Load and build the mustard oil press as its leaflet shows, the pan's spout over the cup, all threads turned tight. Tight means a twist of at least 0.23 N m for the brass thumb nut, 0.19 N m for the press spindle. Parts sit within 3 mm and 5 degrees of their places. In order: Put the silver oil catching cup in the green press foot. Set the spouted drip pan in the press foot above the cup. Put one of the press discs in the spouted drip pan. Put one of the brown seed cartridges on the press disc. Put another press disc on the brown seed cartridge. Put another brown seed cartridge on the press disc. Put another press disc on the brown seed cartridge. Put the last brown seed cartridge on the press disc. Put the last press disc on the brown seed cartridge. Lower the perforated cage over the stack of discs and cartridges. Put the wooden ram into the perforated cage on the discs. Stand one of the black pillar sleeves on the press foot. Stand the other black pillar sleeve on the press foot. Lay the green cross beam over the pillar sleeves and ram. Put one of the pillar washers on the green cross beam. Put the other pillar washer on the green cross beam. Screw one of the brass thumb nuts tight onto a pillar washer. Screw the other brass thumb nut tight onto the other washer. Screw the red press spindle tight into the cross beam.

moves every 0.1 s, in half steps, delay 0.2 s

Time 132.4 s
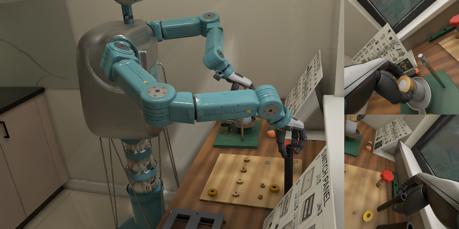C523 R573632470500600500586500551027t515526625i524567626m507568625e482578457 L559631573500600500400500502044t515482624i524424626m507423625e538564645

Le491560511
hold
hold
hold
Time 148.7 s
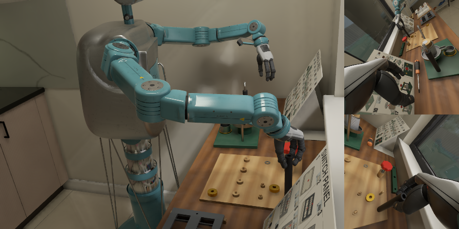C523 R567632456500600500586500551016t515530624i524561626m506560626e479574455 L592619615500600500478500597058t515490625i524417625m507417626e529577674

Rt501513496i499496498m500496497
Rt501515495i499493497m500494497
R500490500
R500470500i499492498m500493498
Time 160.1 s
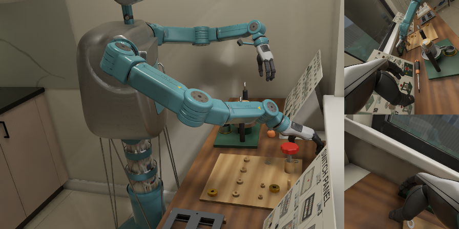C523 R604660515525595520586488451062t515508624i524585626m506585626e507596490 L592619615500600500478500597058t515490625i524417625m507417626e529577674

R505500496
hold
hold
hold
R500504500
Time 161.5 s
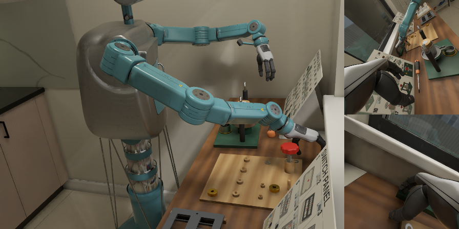C523 R605661515525595519587487452063t515508624i524585626m506587625e508595491 L592618615500600500478500597058t515490625i524417625m507417626e529577674

R483508548505484508500m501497501
R482508550504484509500m501495501
R484498546503484507500m500498500
R484496546501484505500
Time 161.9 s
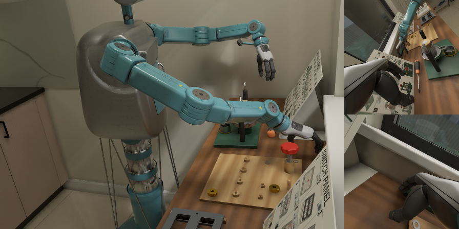C523 R603662522520595523591490459063t515508624i524585626m507587625e508596491 L592619615500600500478500597058t515490625i524417625m507417626e529577674

R482498545501484505500m499501500e505490503
R485498545503484507500
R486498543501484505500
R486498543502484504500
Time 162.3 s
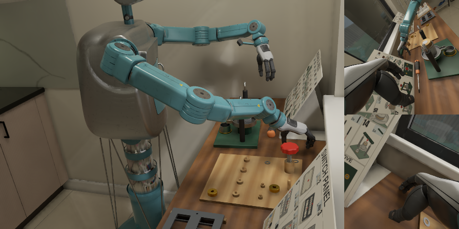C523 R599662532514596526595495470062t515508624i524585626m507585626e508595492 L592618615500600500478500597058t515490625i524417625m507417626e529577674

R489498538502486504500
R491498530502490504500
R493500524501492503500
R494500517499494502500
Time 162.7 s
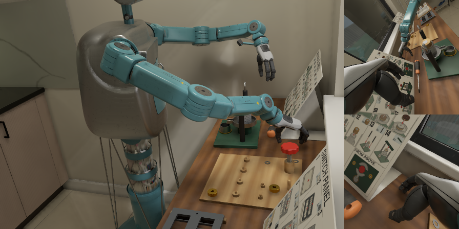C523 R596661541507596529598498481062t515508624i524585626m506585626e510594494 L592619615500600500478500597058t515490625i524417625m507417626e529577674

R498494508
R499488502
R500480496
R501474491
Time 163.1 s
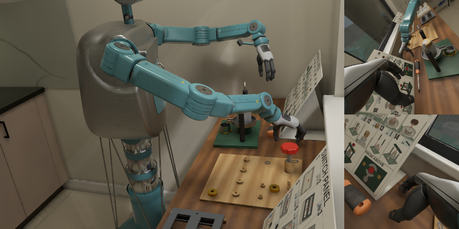C523 R595661544505596529599499485062t515508624i524585626m506585626e510594495 L592619615500600500478500597058t515490625i524417625m507417626e529577674

R504480479495496501500
R506492466487490502500
R511500448480486502500
R513502433474484501500e509474489
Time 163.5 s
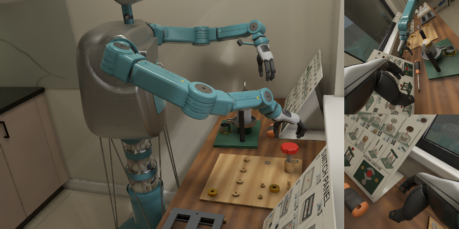C523 R595657542505596527599499485062t515508624i524585626m506585626e510592492 L592619615500600500478500597058t515490625i524417625m507417626e529577674

R514502427473484502500
R515500429473484502500
R510500445478488501500
R505502461486492501500
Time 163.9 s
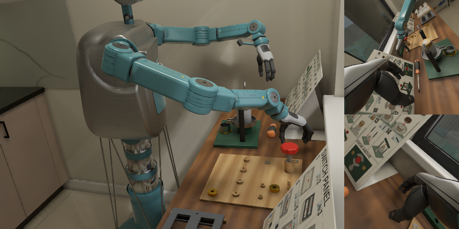C523 R598657527501600509600499498062t515508624i524585626m506585626e512586490 L592619615500600500478500597058t515490625i524417625m507417626e529577674

R504500479493496500500
hold
hold
hold
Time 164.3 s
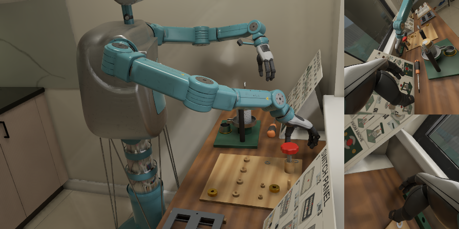C523 R599657520500600500600500503062t515508624i524585626m506585626e512585489 L592619615500600500478500597058t515490625i524417625m507417626e529577674

hold
R504502498504506498500
R506502494508514495500
R509504489511522493500
R510504487515526490500
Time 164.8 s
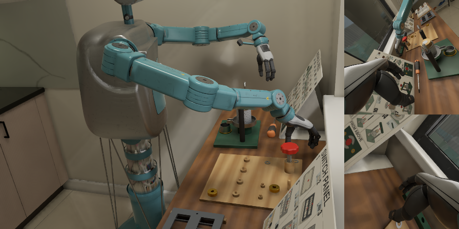C523 R599657519501600502600499500062t515508624i524585626m506585626e511586489 L592619615500600500478500597058t515490625i524417625m507417626e529577674

R512506484519530488500
R512504484519532488500
R512506484519532488500
R513504487517530487500
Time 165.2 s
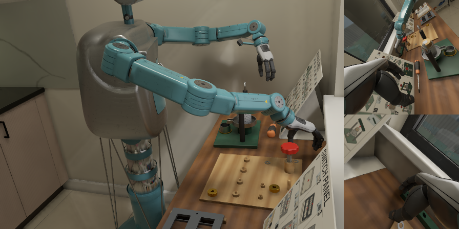C523 R601658517508599511598494483062t515508624i524585626m506585626e510588488 L592619615500600500478500597058t515490625i524417625m507417626e529577674

R510506487516528489500
R508504491514524492500
R507504492511520493500
R503504495509514494500e499506502
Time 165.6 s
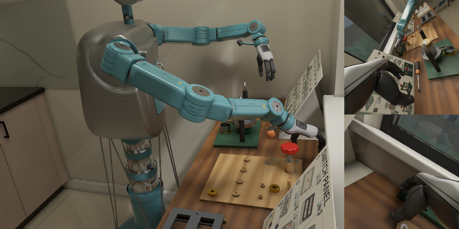C523 R604659514521596521591489459062t515508624i524585626m506585626e507593488 L592619615500600500478500597058t515490625i524417625m507417626e529577674

R502510497505508496500
R504516498
R503518499
R501514498
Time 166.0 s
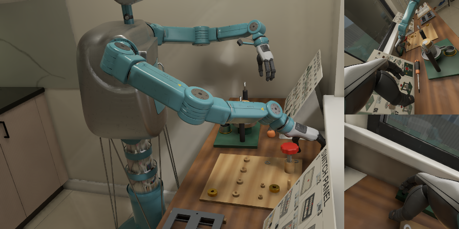C523 R605660514526594524586488451062t515508624i524585626m506585626e507594489 L592618615500600500478500597058t515490625i524417625m507417626e529577674

R500512500m500501500
hold
hold
R497510501
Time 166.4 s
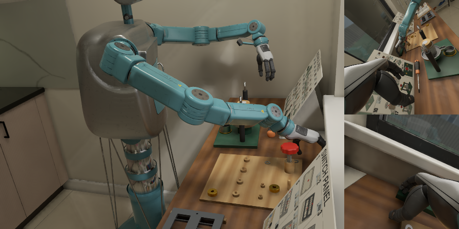C523 R606661513527593524586488451062t515508624i524585626m507584625e507595490 L592618615500600500478500597058t515490625i524417625m507417626e529577674

Rm500502501
Rm500502501
Rm499502502
R497508501m499503502
R496508500
R493508500
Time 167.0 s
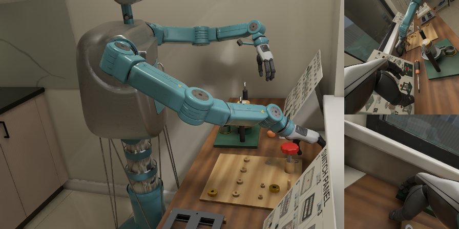C523 R606661513527593523586487451062t515508624i524585626m507584625e507596490 L592618615500600500478500597058t515490625i524417625m507417626e529577674

R492508502
R491508504
R489508503
R488508504m499498500
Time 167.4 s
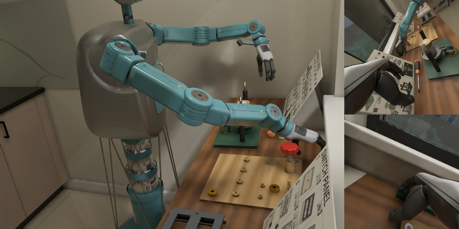C523 R605661514527593524586487451064t515508624i524585626m507588626e506596489 L592618615500600500478500597058t515490625i524417625m507417626e529577674

R490506505m499496500
R492504505
Rm500494500
Rm500493499
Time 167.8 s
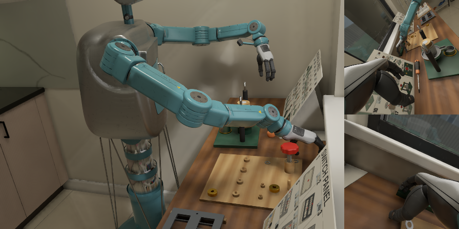C523 R604662514527593524586488451065t515508624i524585626m506591626e505596488 L592619615500600500478500597058t515490625i524417625m507417626e529577674

R496504502m500492499
Rm499491499
hold
Rm499493500
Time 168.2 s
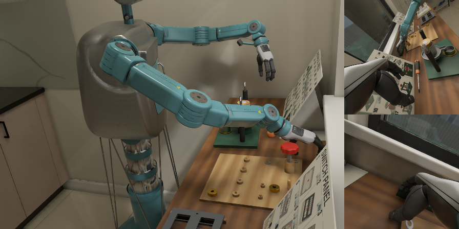C523 R603662514527593524586488451064t515508624i524585626m506588625e505596488 L592619615500600500478500597058t515490625i524417625m507417626e529577674

Rm500494500
hold
hold
R497504505
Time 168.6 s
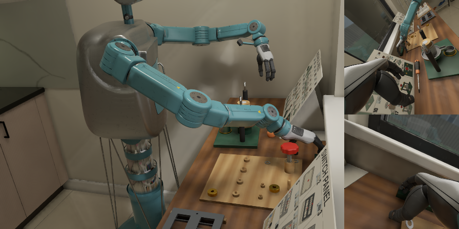C523 R603662514527593524586488451062t515508624i524585626m506585625e505596488 L592619615500600500478500597058t515490625i524417625m507417626e529577674

R495506509501498503500
R493506515501496503500
R493504519501494503500
R493504524501494503500
R493504526502492504500
R492504528502490504500m501497500
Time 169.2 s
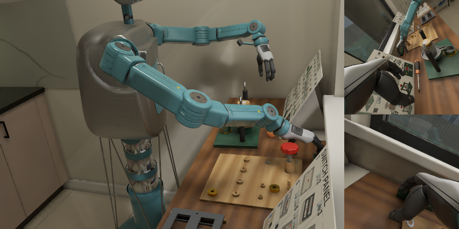C523 R602662516525594524587488453062t515508624i524585626m506584625e505596488 L592618615500600500478500597058t515490625i524417625m507417626e529577674

R492504528503490502500
R493504526503492502500
R495504523m502498500
R496504518501496503500
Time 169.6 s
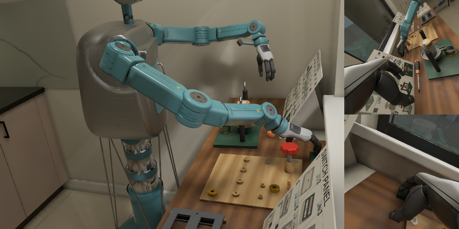C523 R601662519523594525589490456062t515508624i524585626m505584625e505596488 L592618615500600500478500597058t515490625i524417625m507417626e529577674

Rm502499500
hold
Rm501500501
hold
